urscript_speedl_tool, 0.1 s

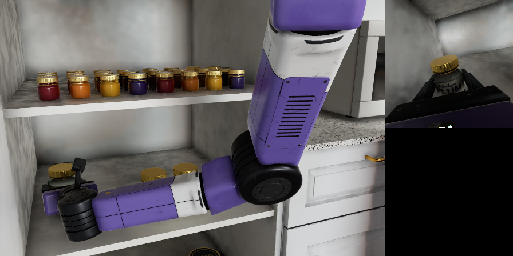R -325 352 800, -47 17 87, 88 0 47, 71. Camera 412, 0 25 97, 100 1 0

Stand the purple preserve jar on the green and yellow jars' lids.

speedl(in_tool([0.091, 0.003, -0.017, 0.00, 0.00, 0.00]), a=5)
rq_move(113)
